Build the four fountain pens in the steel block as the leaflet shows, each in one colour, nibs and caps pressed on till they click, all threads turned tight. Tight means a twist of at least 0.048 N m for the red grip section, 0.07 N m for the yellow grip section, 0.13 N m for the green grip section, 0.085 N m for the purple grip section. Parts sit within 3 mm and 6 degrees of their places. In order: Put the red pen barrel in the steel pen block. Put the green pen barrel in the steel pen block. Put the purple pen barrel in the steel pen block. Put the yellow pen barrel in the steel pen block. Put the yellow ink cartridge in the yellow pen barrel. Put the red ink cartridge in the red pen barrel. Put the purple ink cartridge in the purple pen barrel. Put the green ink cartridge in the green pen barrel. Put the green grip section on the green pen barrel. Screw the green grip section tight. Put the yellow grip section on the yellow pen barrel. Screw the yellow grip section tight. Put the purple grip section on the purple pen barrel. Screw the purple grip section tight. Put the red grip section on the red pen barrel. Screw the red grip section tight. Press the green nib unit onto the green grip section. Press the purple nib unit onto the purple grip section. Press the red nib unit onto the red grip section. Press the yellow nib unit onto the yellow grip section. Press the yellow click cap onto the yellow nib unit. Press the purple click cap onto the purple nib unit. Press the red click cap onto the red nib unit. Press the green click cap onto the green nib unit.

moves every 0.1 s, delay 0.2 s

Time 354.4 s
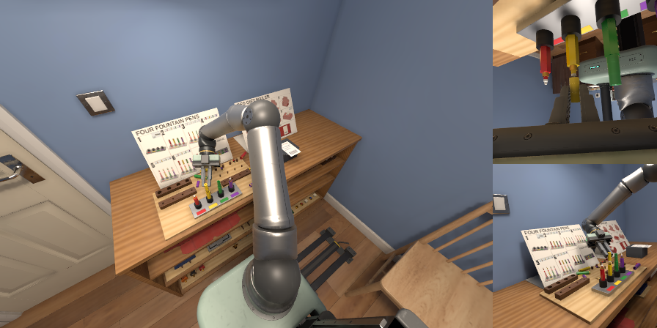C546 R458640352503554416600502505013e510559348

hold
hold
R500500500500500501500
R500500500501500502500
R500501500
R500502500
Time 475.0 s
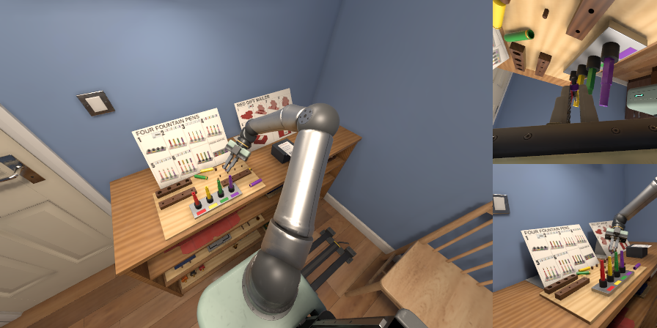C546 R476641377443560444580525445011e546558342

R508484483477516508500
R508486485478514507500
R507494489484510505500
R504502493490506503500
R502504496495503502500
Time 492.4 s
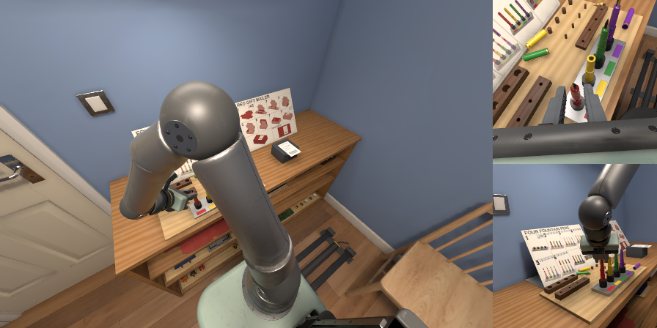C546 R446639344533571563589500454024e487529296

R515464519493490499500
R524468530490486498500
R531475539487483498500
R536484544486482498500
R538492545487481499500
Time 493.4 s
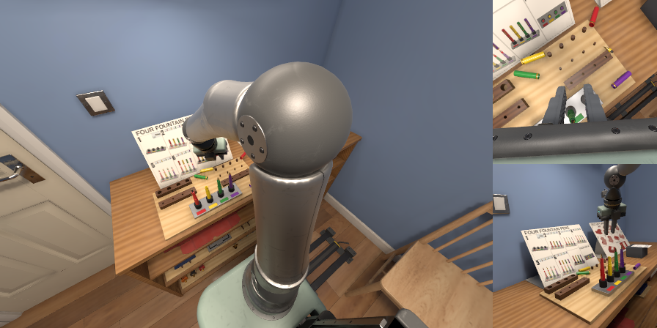C546 R475620379508591541599488508027e511523290

R533535537487481498500
R529542533487480498500e515523559
R527547528487480499500
R522551522487481499500
R516554516488483498500
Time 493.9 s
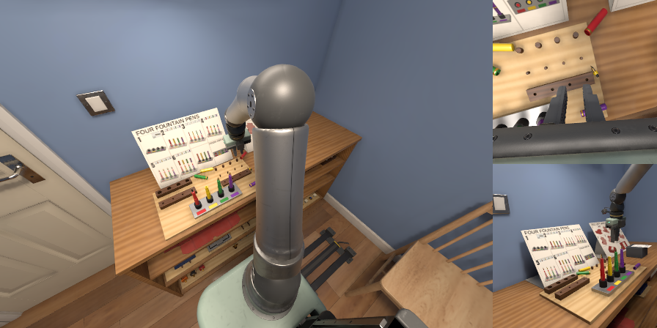C546 R493639400500599517589492546021e516534320

R511547510491488498500
R506534505495493499500
R502518502498496500500
hold
hold
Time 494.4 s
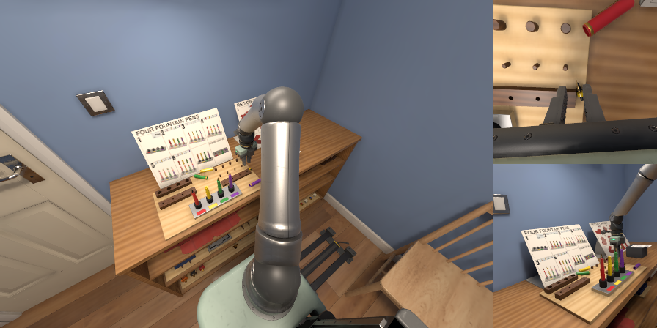C546 R500662407500600500576500565021e520547338

hold
R502502501500504500500
R504504501500508500506
R505506501501510500500
R505507501501510500500
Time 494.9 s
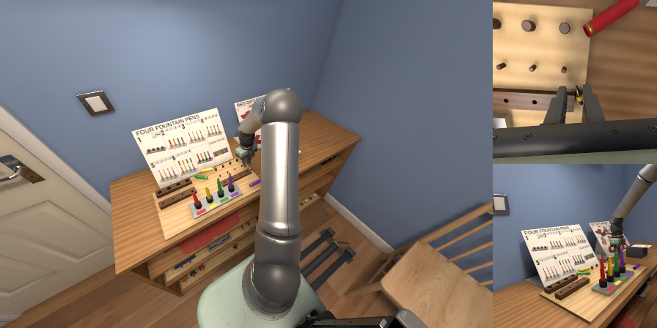C546 R501664407500600499577500563021e520548339

R503511500500506500500
R501513500
R500509500
hold
hold
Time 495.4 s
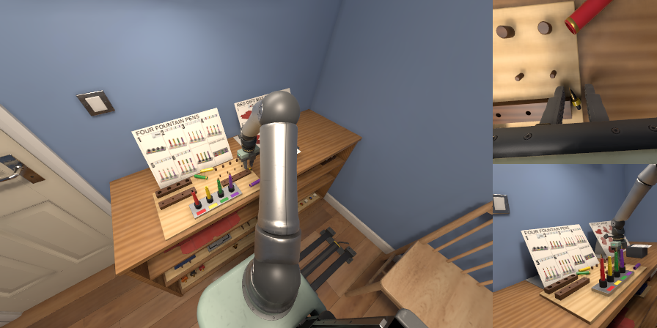C546 R502668407500600500584500554027e519550341

R500500500500500500491
hold
hold
hold
R500500500500500500493
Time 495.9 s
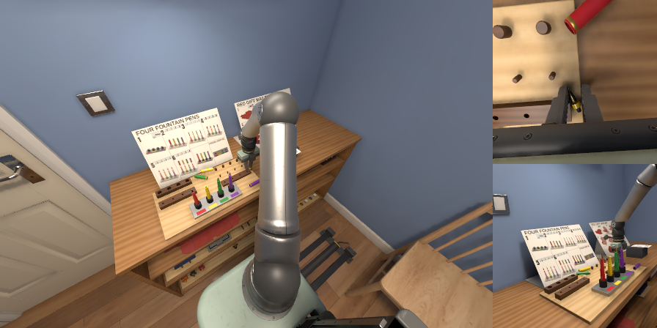C546 R503669407500600500584500554018e519551342

hold
R500500500500500500496
hold
R500500500500500500497
hold
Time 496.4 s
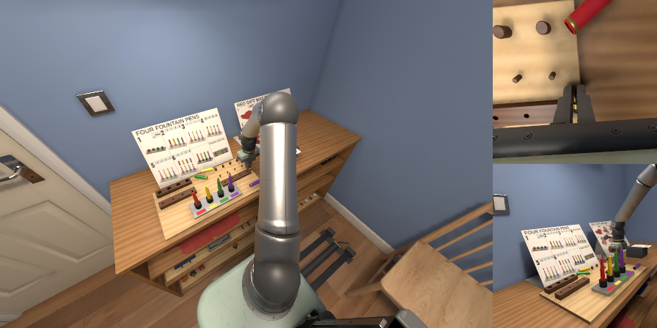C546 R503669407500600500584500554006e519551342

hold
R500487500500500500509
R502475500500499500500
R512480499502490502500
R522494498504479504500
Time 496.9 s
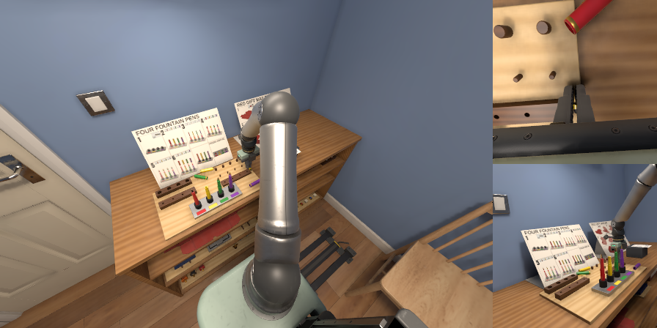C546 R503667407500600500584500554005e519550340

R529505497505474505500
R528512497505473505500
R521516498504477505500
R513516499503484503500
R506515500502492501500
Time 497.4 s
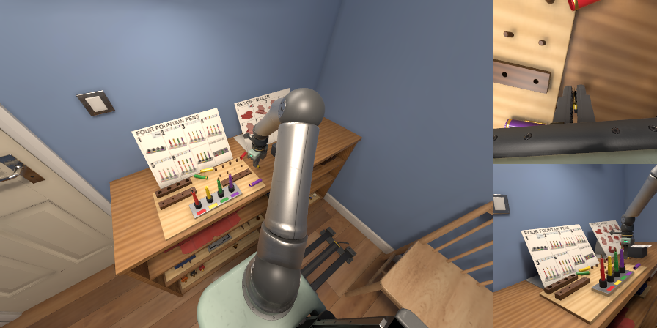C546 R515666406491599506555500583006e536548336

R502512500
R500507499
hold
R500500500
hold
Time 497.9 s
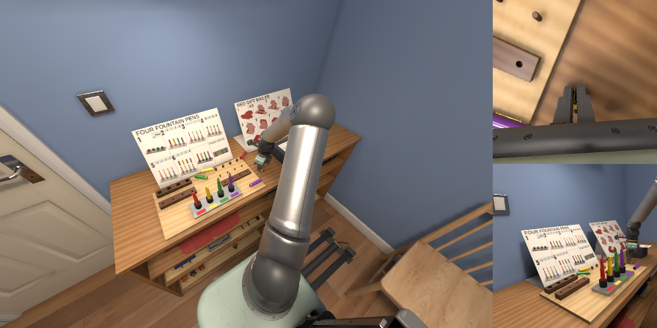C546 R517672406488599507546499589006e539551338

hold
hold
R500500500500500500513
hold
hold
hold
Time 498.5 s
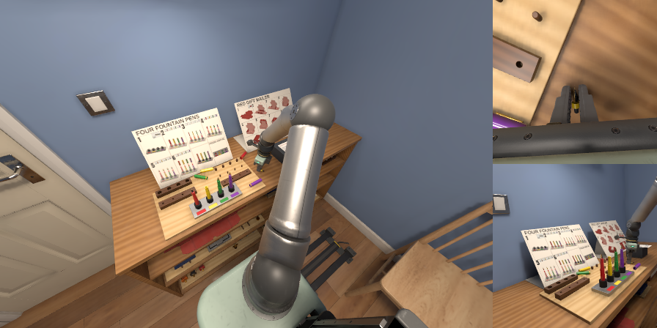C546 R518672406488599507546499589019e539551338

hold
hold
hold
hold
R500493500498500497500
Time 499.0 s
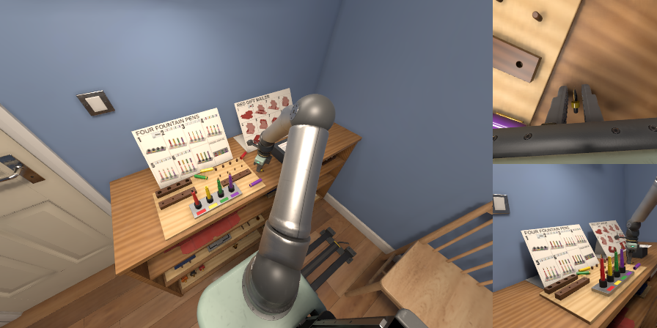C546 R518672406488599507546499589019e539551338

R501488500495500492500
R501490499491500484500
R502494499488501478505
R502495499486501475500e459515519
R503495499486501473500e461521521
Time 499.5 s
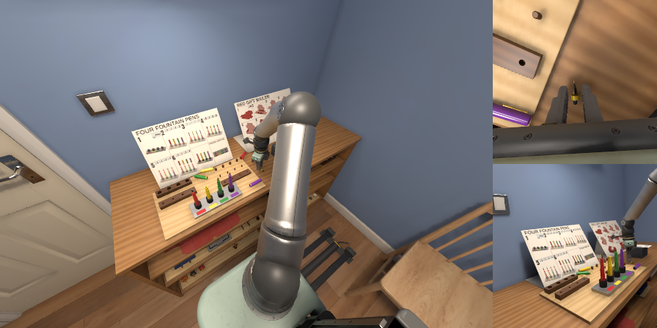C546 R518668406510599495546500589020e526551341

R502495499486501473500
R500494499486501473500
R500494500486501474500
R500495500486501476500
R501499499489501481500
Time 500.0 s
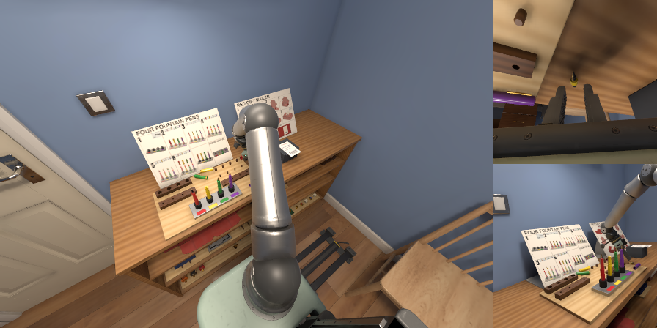C546 R519664405555578470548500588024e506565352

R502502499493500487500
R502502499497500493500
R501502499499500498500
hold
R500500500
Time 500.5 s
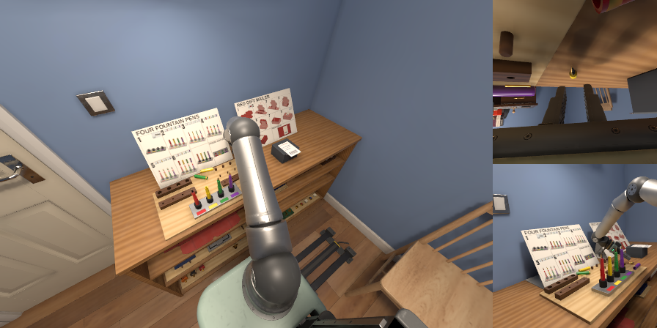C546 R519664405569561461549500587024e498576357

R500501500
R503506498500501501500
R505513496
R506514496501501501500
R505512497
hold
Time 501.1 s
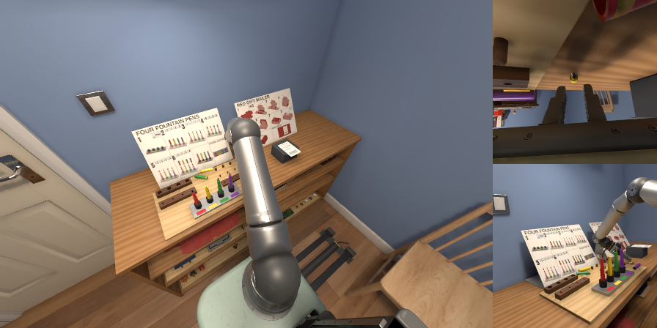C546 R521668404568561461550500587024e499577357

R501502499
R500500500500500500491
hold
hold
hold
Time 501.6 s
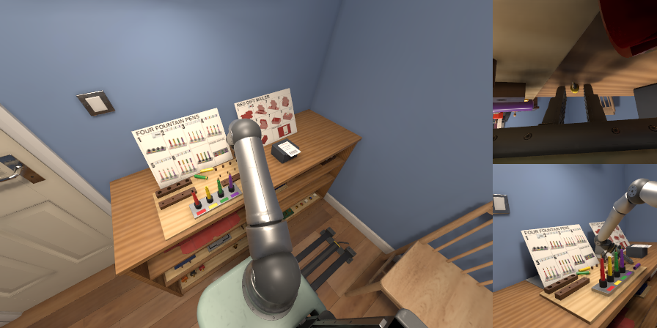C546 R522670403568562461550500586014e499578358

R500500500500500500486
hold
hold
hold
R499485499498497503500
R496469497497494507500
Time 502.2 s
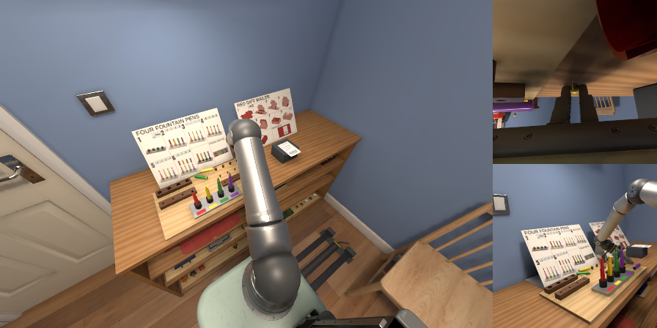C546 R522670403568562461550500586011e499578358

R492458495494489514500
R488456493491485520500
R484456490490483524500
R482458488489482524500
R478460485489482523500
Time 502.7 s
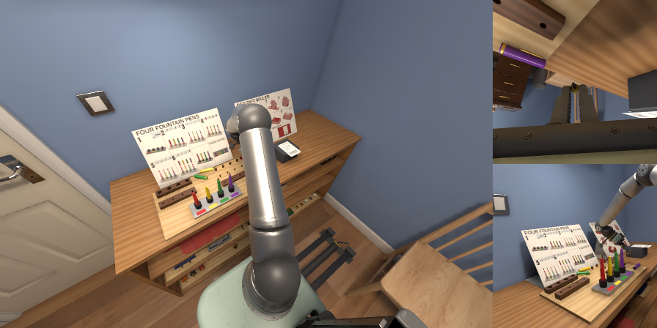C546 R518651401558574466530520593011e505562349

R475462482489482523500
R472465479490482524500
R469470476490482524500
R466474473489482524500e514485482
R463478471489482524500
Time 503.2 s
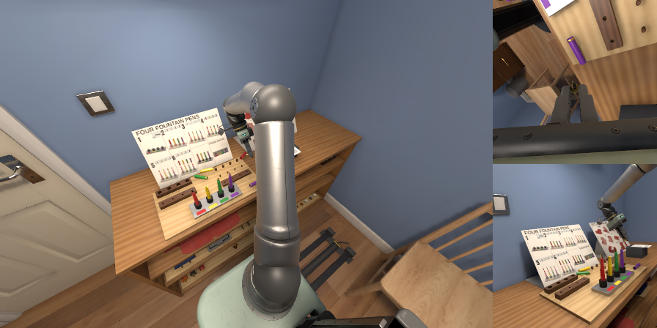C546 R504630391533588466482541589011e515544335

R462484469489482524500
R460489468489482524500
R460495468489482524500
R459501467489482524500
R460508467489482524500
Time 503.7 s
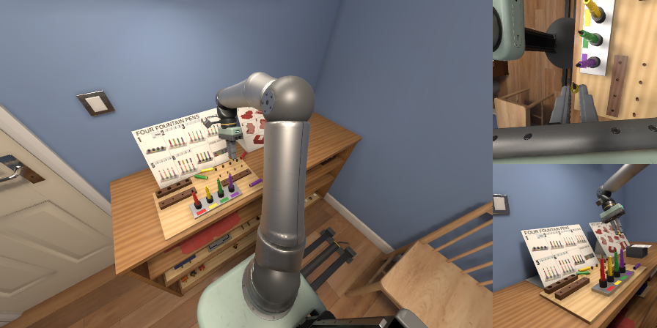C546 R481621372504588453430536562011e521537326

R462514468489482523500
R466521471490482523500
R471526475490484522500
R481526483492488516500
R489524491496493510500
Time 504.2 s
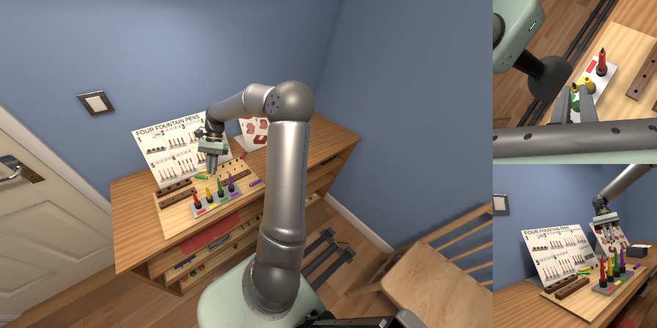C546 R461629355487575435404508528011e523544334

R495514496
R499504499500500501500
hold
hold
R500503500
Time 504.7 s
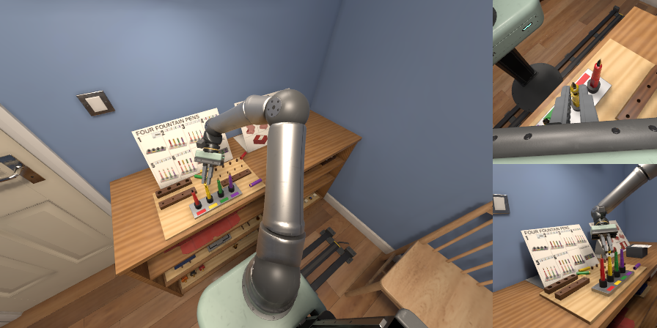C546 R458635352485571431402500522011e524548339

R500506500
R500506500
R500505500
R500505500
R500505500
R500503500
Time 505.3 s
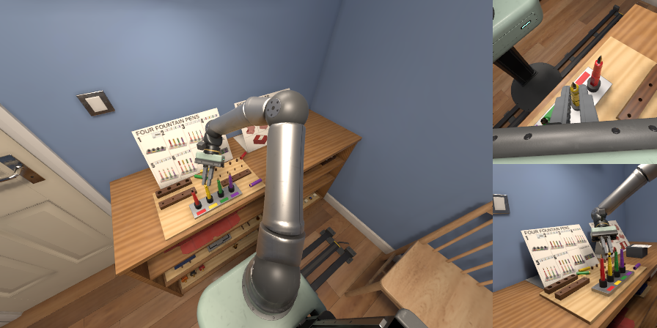C546 R458638352485571431402500522011e524549340

hold
hold
R500503500
R500506499
R500508499
R500510499
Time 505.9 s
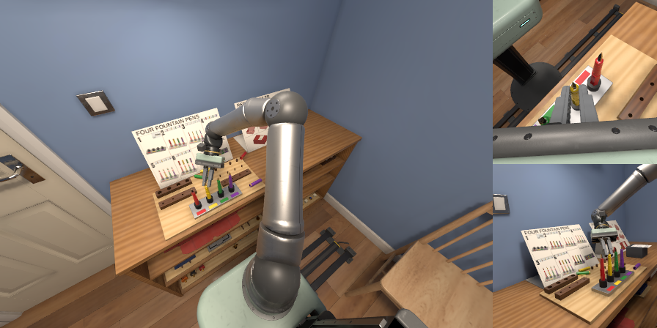C546 R458639352485571431402500522011e524550341

R500510499
hold
hold
R500508500
R500506500
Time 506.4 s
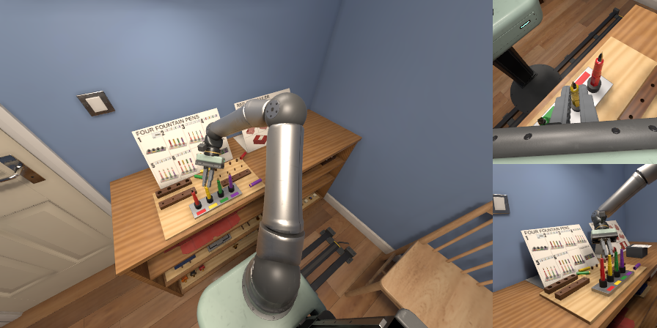C546 R458640353484569430402500522011e524551342

R500503500
R500501500502500499513
hold
hold
hold
hold
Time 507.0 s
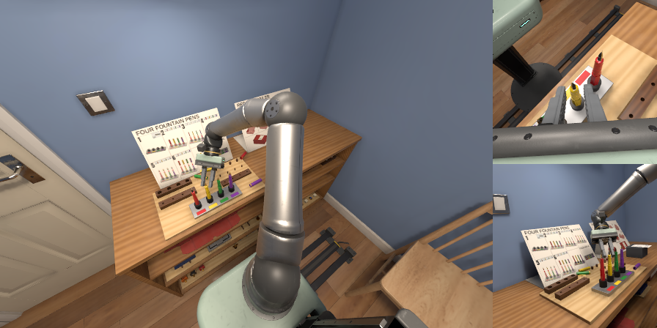C546 R458640352485571431402500522024e524550341

hold
R500496511500504500500
R498495524500509500500
R493503535500518500500
R487512541500525500500
R486517545500528500500
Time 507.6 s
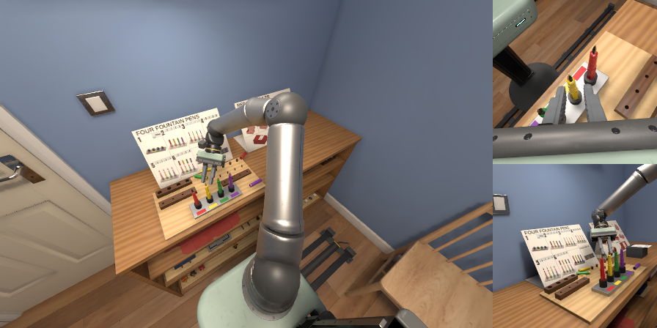C546 R457639359478571433405500532024e525553343

R485520545500529501500
R485522544501530501500
R485523544501530500500
R485524543500529500500
R485526540500528500500
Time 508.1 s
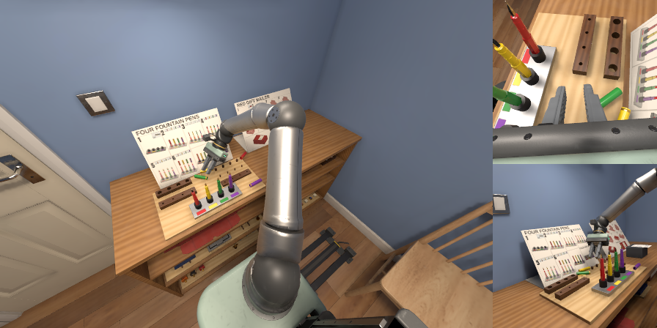C546 R449649384446571454435500576024e527561349

R487524530501522500500
R490520518501514500500
R494512508500507500500
hold
hold
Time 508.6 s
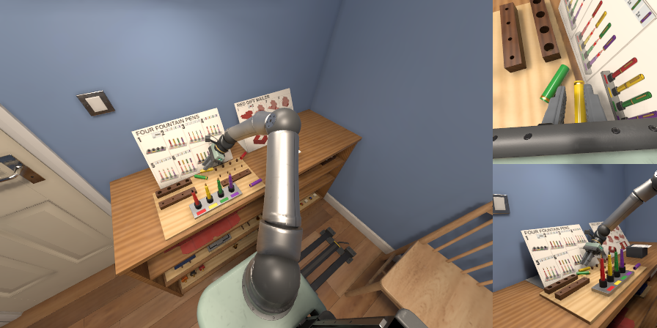C546 R443661399433571477468500595024e527567353

hold
R498506499501501500500
R496513499
R495514499
R496512499
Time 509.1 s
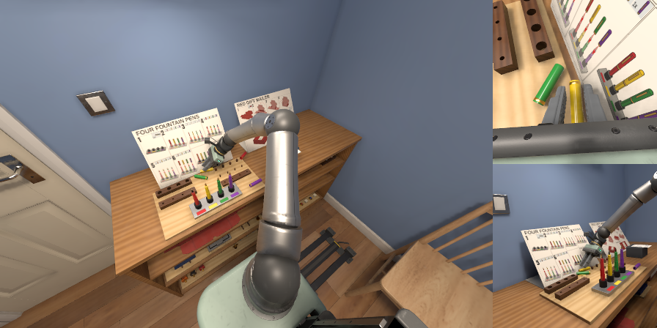C546 R442663400433571479471500596024e526568354

R497506499
R499502499
R499501499500500500493
hold
R500500500
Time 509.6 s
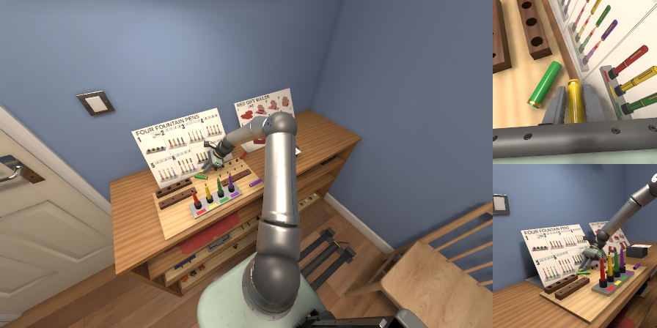C546 R440668399433571480471500596022e526571356

R500500500500500500497
R500500500500500500491
R500500500500500500491
R500500500500500500492
hold
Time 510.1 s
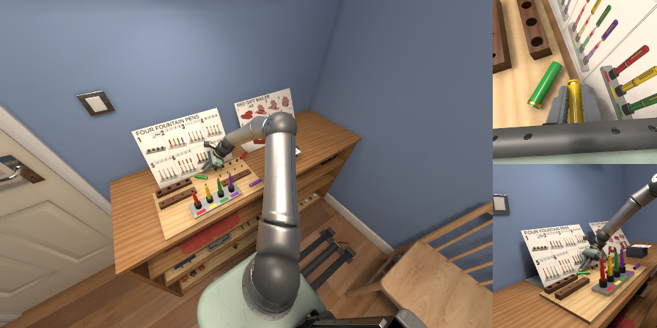C546 R440668399432571480471500596017e526571356

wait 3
R501490497498503496500
R503480494496506492500
R505477487493511486500
R508480483489516480500
R509480479488518477500
R510480478488518477500
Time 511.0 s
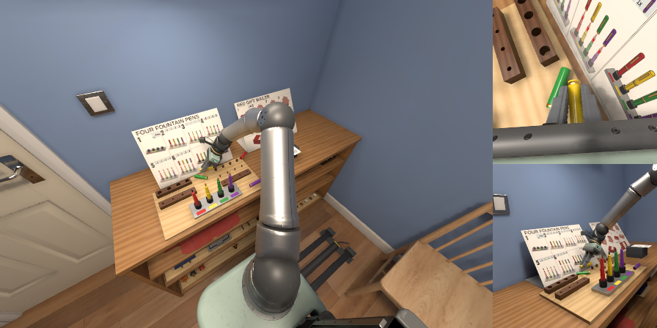C546 R443659394445581481489515598017e517556346

R510480477487518477500
R510480477487517477500
R510480477488517476500
R510480476488518476500
R510480475488518477500
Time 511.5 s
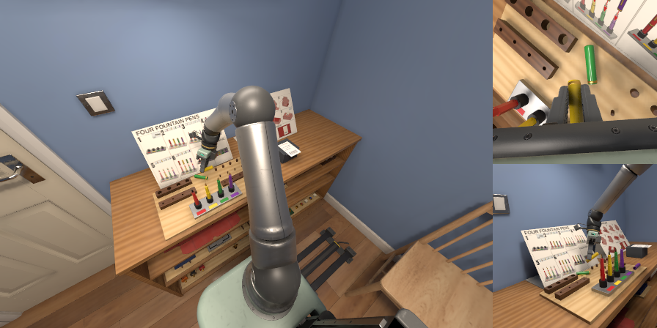C546 R448647382476594475533532589017e500543331

R510480474487518477500
R510480474487518477500
R510479473487518477500
R509479473488518477500
R508480473488517477500
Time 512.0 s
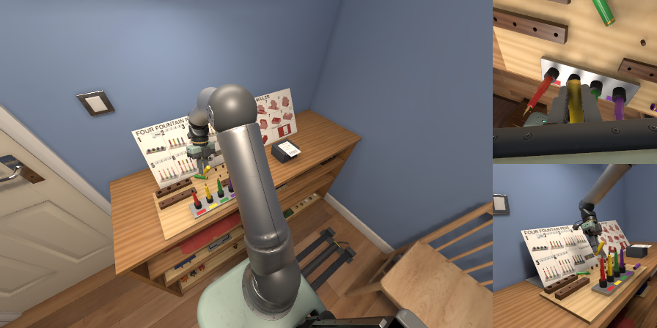C546 R454636367505590456573526563017e492541324

R508481473487517478500
R508483474488517479500
R506491480491512484500
R503500487495507491500
R501503494498503496500
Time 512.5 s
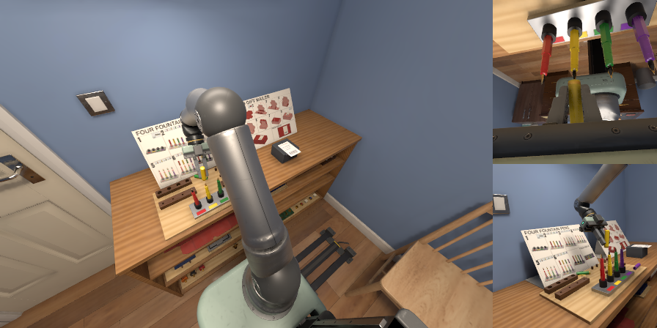C546 R458627354520574436594504535017e488541323

R501501498499501499500
hold
hold
R500506500
R500511501500500499500
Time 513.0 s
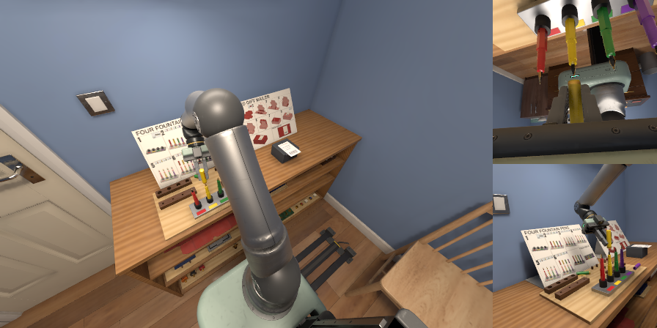C546 R458627352522571433595500531017e487542323

R500515501
R500518500
R500516500
R500512500
R500510500
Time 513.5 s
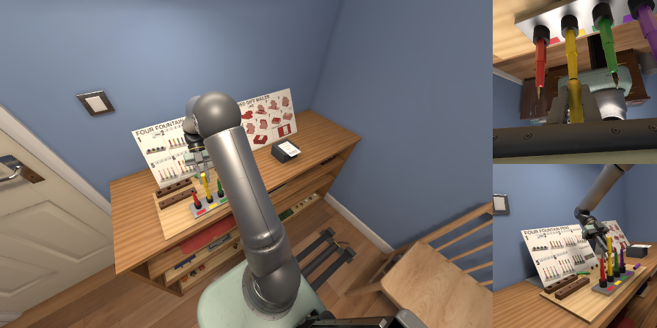C546 R458635352522570432595499531017e485545326

R500509500
hold
R500502500
hold
hold
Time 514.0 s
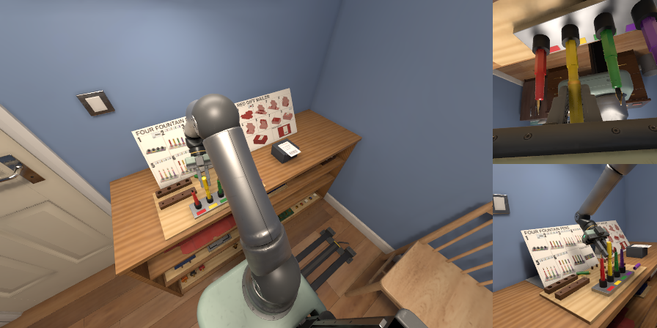C546 R458639352522571433595499531017e484546328

R500501500500500501500
R500502500500500503500
R500504500
R500505500
R499506500
R500505500
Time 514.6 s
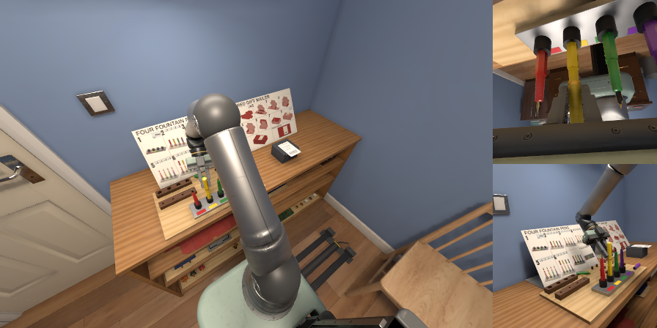C546 R458640352520571433595502530017e484546328

hold
hold
R500500500
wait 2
R500501500
R500502500499500499500
R500504500
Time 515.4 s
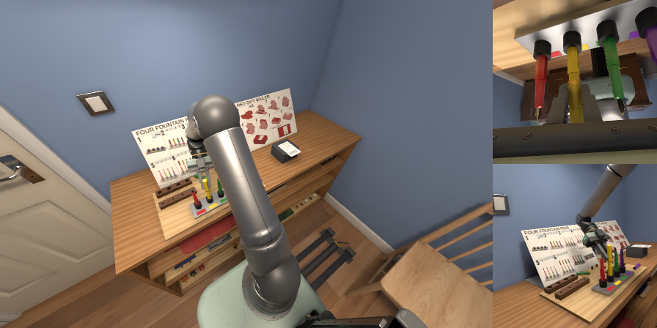C546 R458642352520571433595502531017e484547329

R500505500
R500505500
R500505500
hold
hold
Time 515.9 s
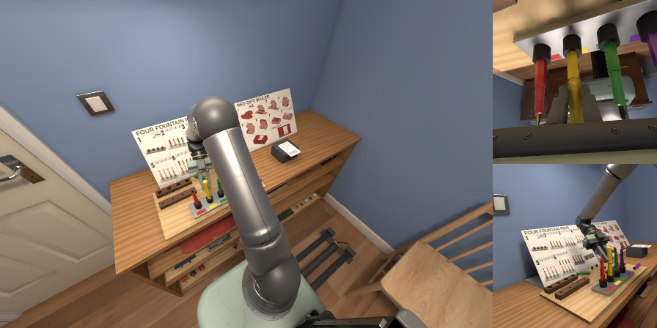C546 R458644352521570432595501531017e483548330

R500504500
R500506499501500499500
R500508499
R500509498501500499500
hold
hold
